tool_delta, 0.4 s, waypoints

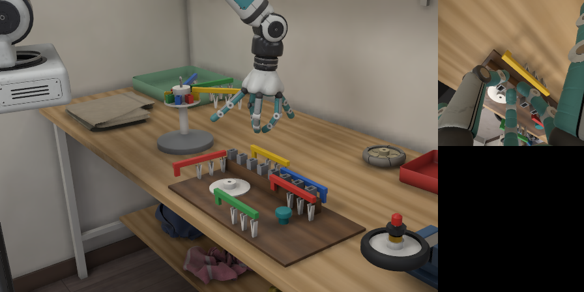R 79 485 1372, -13 99 -4, 37 2 -93, 20, tips 0 -18 146, 113 -36 129, 10 14 146, -11 15 146, -111 -36 131. Base. Camera 1387, -2 36 93, 100 5 0

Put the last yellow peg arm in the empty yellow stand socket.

R500503504510496566499t500500500i500500500m500500500r500500500l498499498 B500500500
